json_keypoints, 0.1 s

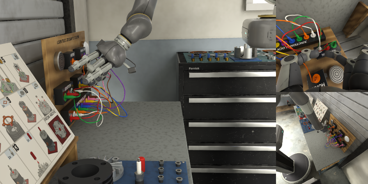R 691 134 180, 61 34 -71, -10 93 36, 16, tips 0 -21 158, 30 124 157, 0 18 160, -30 124 157. Base. Camera 274 1131 411, 22 -94 -24, -97 -22 -3
{"arm": {"points": [617.7, 92.5, 265.6, 693.3, 117.2, 173.9, 689.6, 150.1, 186.6], "thumb": [0.0, -20.8, 158.0], "index": [30.3, 124.5, 157.3], "middle": [0.0, 18.0, 160.4], "ring": [-30.3, 124.3, 157.0]}, "base": [0.0, 0.0, 0.000]}

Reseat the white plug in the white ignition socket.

{"arm": {"points": [628.7, 94.2, 257.3, 704.3, 118.7, 165.7, 700.6, 152.1, 178.6], "thumb": [0.0, -20.6, 158.0], "index": [30.3, 124.4, 157.4], "middle": [0.0, 18.1, 160.3], "ring": [-30.3, 123.9, 157.4]}, "base": [0.2, 0.0, 0.000]}
